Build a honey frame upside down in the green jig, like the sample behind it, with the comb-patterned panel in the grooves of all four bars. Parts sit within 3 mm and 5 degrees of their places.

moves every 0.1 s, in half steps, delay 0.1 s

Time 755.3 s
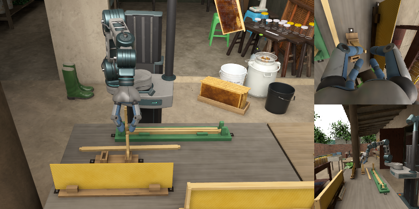C533 R475664458501590456432468434034t500473657i527500657m500526657r473500657e455589555

R500550502
R500550500
R500542500
R500528502
R502516502
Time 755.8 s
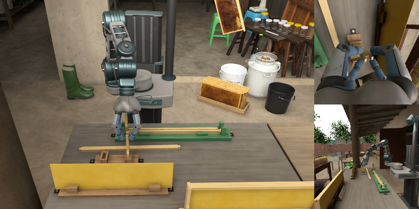C533 R475676458501590456432468434034t500473657i527500657m500527657r473500657e455590551

hold
R500502500
hold
Rt500504500i496500500m500496500r504500500
hold
Rt500504500i496500500m500496500
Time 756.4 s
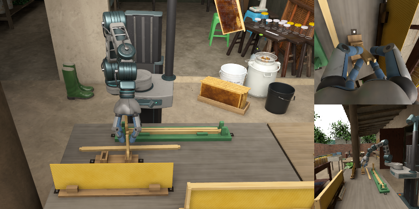C533 R475677458501590456432468434033t500474657i526500657m500526657r474500657e456590551

Rt500504500i496500500m500496500r504500500
Rt500504500i496500500m500496500
Rt500504500i496500500m500496500r504500500
Rt500504500i496500500m500496500r504500500
Rt500504500i496500500m500496500
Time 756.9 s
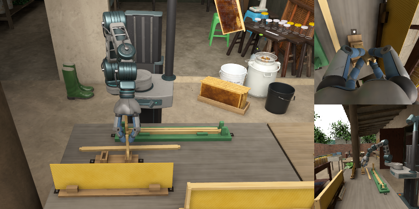C533 R475677458501590456432468434019t500482657i519500657m500519657r480500657e456590551

Rt500502499i496500498m500496498r503500498
Rt500507496i488500493m500488493r512500494
Rt500512493i480500489m500480488r519500489
Rt500513493i480500489m500479488r520500489
R500496500m500480489
R500490500r518500490
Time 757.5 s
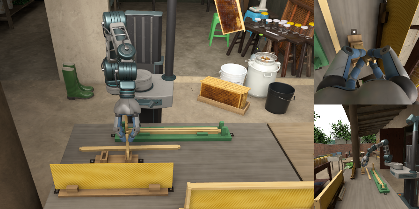C533 R475677458501590456432468434014t500484656i516500656m500517656r483500656e456590551

R500480500
R500468500
R500462500
R500462500
R500472500
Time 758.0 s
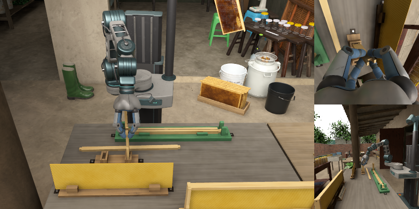C533 R475671458501590456432468434013t500484656i516500656m500516656r483500656e455590553

R500482500
R500490500
hold
hold
hold
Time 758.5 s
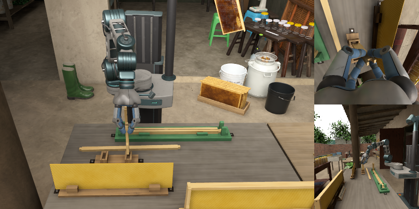C533 R475667458501590456432468434013t500484656i516500656m500516656r483500656e455589554

R510500504
R520500508
R540498517
R559498525
R579496534
R591498540
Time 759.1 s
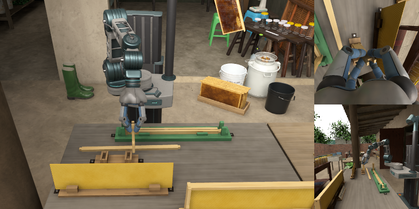C533 R482666462501590455432468434013t500484656i516500656m500516656r483500656e457589555

R597498544
R599498544
R599498544
R601498544
R601498544
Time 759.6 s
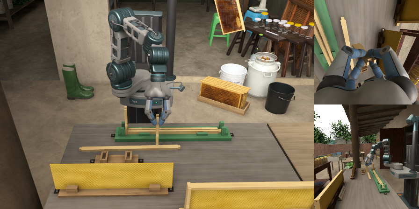C533 R510666474501590455432468434013t500484656i516500656m500516656r483500656e466588555

R601500544
R599500544
R599500544
R599500544
R599500544e568514490
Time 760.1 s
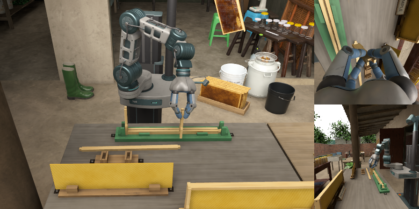C533 R533665485501590456432468434013t500484656i516500656m500516656r483500656e478589552

R599500544
R597502544
R601504544498500498500
R597504542
R581504536
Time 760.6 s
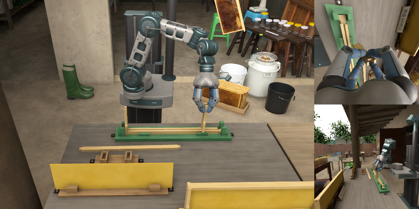C533 R562666497501589455432468434013t500484656i516500656m500516656r483500656e502593552

R567506530500500500500
R549508521
R534510515
R518512508
R508510504
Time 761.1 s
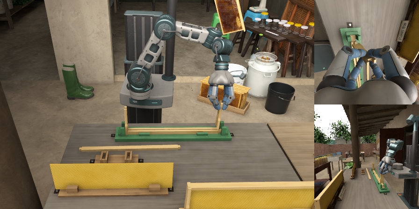C533 R575668504501589455431468435013t500484656i516500656m500516656r483500656e512595553

R502506502
R500502500
hold
hold
hold
R500500500
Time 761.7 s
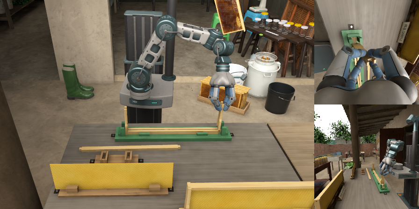C533 R576669504501589455431468435013t500484656i516500656m500516656r483500656e513596553

R504502500
R506506500
R508508500
R506508500502500498500
R502510502
R498512500
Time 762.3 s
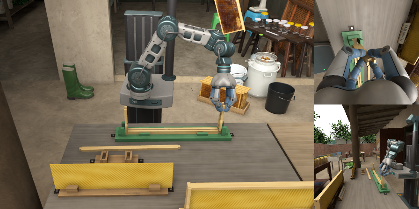C533 R578671504502590456431469434013t500484656i516500656m500516656r483500656e514596553

R500512500
R500510500
R500510500
R500512500
R500512500
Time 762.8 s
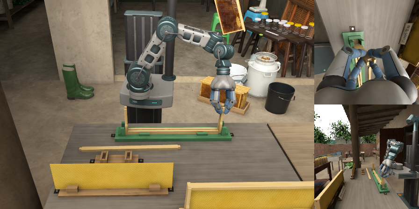C533 R578674504502590456431469434013t500484656i516500656m500516656r483500656e514597552

R500512500
R498510500
R498506500
hold
R500506500
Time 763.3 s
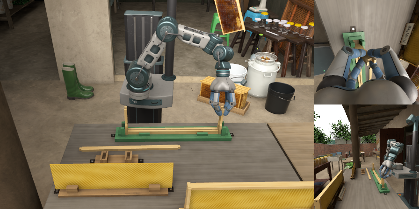C533 R578676504502590456431469434013t500484656i516500656m500516656r483500656e514597552

hold
R500500500
hold
hold
Ri481500489r517500491
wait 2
Rt500508496i487500493m500487493r511500494
Rt500502499i497500499m500497499r503500499
Rt500498500i502500500m500502500r498500500
Rt500496500i504500500m500503500r497500500
Rt500494500i505500500m500505500r495500500
Rt500493500i506500500m500506500r493500500
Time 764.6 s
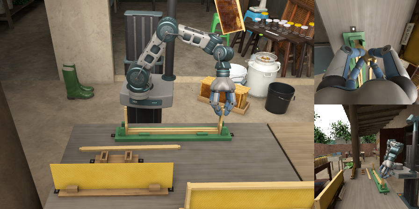C533 R578676504502590456431469434020t500481656i520500657m500520657r480500656e514597552

Rt500495501i505500501m500505501r495500501
Rr498500501
R500496500i499500500m500499500r499500501
R500488500t500503499i494500498m500494498r505500499
R498472500t500501500i499500500m500499500r501500500
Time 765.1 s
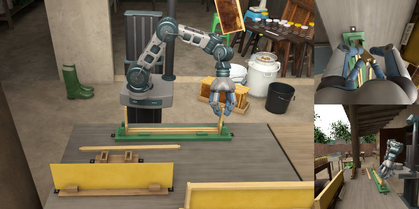C533 R578675504502590456431469434030t500475657i524500657m500524657r475500657e514597552

R498452498t500503499i496500498m500495498r505500498
R492438494500502498500t500499501i503500501m500503501r499500501
R472438483500508494500r498500501
R443448467498516490500
R415462448498524484500
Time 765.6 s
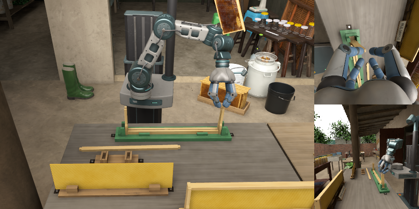C533 R574662502503590456428471437029t500476657i523500657m500523657r476500657e511594553

R396472437499528478500
R386482429501534472500
R382490429501538470500
R382496429503542468500
R382498429503544466500
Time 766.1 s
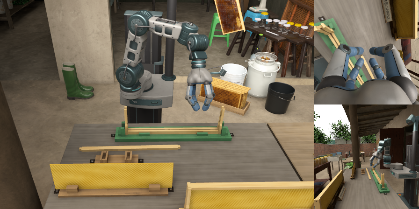C533 R547657484510588454408490461030t500475657i524500657m500524657r476500657e485590551

R380500429505546466500
R382502429507546470500
R384506427513548474500
R384508427522548479500
R384508425528550485500
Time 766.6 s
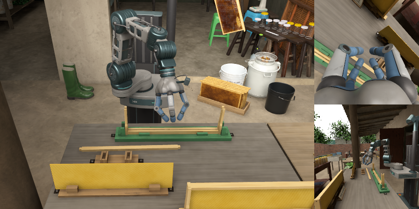C533 R516658465514589456402517504030t500475658i524500657m500524657r476500657e466589552

R384510425532550489500
R384514425532548493500
R384514425532544497500
R390516427530540499500
R398518432526536501500
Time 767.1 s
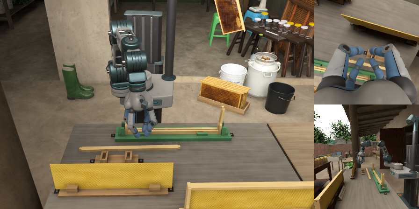C533 R486661446506598479414516549030t500475657i524500657m500524657r476500657e465595533

R413518444518528504500
R433514458512520504500
R453512469506512504500
R467512477504508502500
R480510484
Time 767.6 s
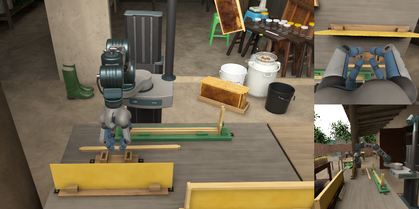C533 R467665435501600492425506566030t500475658i524500657m500524657r476500657e464607512

R488506490500504500500
hold
hold
hold
hold
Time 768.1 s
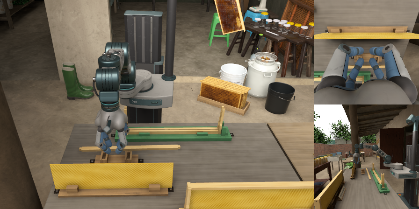C533 R465666433501600493427505568030t500475658i524500657m500524657r476500657e463610509

B504500500
B515500500
B526500500
B527500500
B517500500
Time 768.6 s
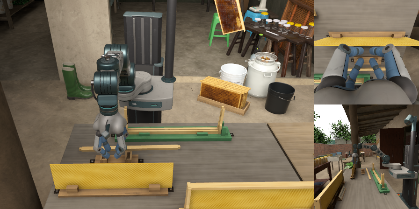C533 R465666425501600493427505568030t500475658i524500657m500524657r476500657e463610504

hold
hold
hold
hold
hold
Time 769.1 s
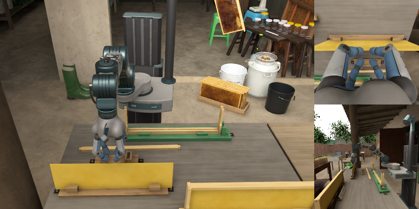C533 R465666423501600493427505568030t500475658i524500657m500524657r476500657e462610499

R500500500
R500508498
R500518498502500500500
R498534496
R500544494
